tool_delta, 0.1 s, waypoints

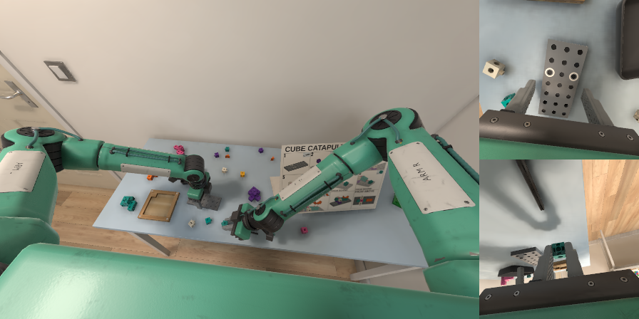R -47 662 231, -65 74 15, -26 -3 -96, 19. L -155 671 346, -1 100 0, 23 0 97, 74. Base. Head 6 50. Camera 1487, 0 77 64, 100 0 0

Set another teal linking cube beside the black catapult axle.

R509501510500499496481 L500500500 B500499500
